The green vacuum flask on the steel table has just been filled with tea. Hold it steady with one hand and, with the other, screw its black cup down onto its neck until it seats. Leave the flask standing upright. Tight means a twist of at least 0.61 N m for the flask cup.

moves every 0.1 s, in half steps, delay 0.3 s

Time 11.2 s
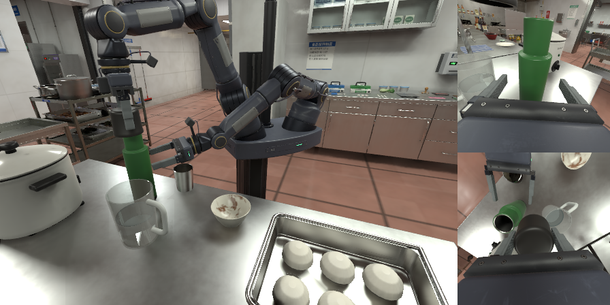C524 R427541393500600500552500415073e474467454 L428576413408517465464500593104e545521454

L477504490
L490500494
hold
hold
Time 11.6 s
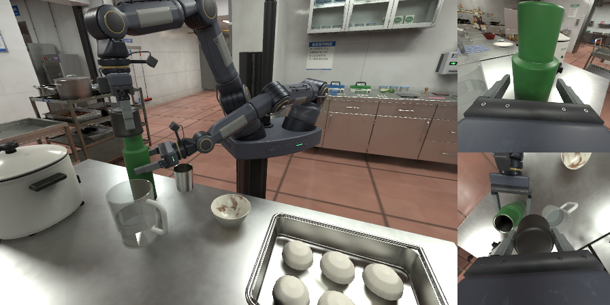C524 R427541393500600500552500415073e474467454 L417579409408517464464500593098e538536458

hold
hold
L503498505
L503498508
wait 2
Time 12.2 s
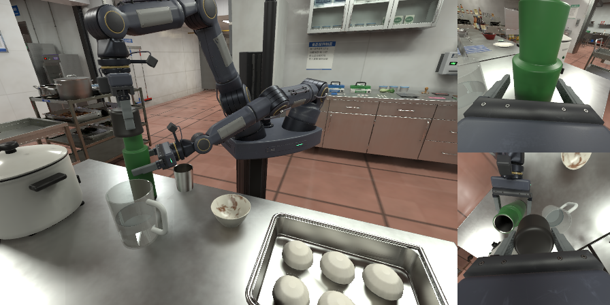C524 R427541393500600500552500415073e474467454 L416579408408517464464500593098e537539458

hold
L503498503500500500460
L503498503500500500460
L502498504500500500460
hold
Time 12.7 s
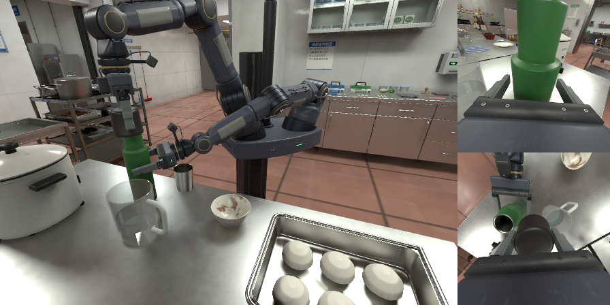C524 R427541393500600500552500415073e474467454 L416579408408517464464500593098e537539458

L502498504499500499460
L503498503499500499460
L503498503500500500490
L503498503500500500490
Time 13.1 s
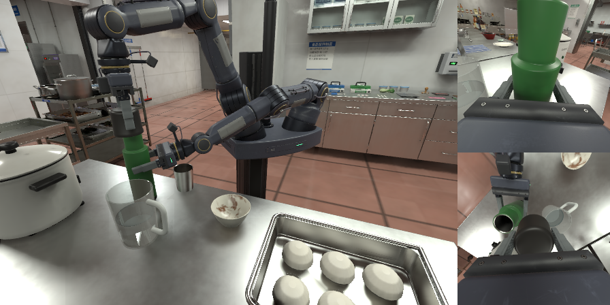C524 R427541393500600500552500415073e474467454 L416579408408517464464500593072e537539458

L502498504499500499490
hold
hold
hold
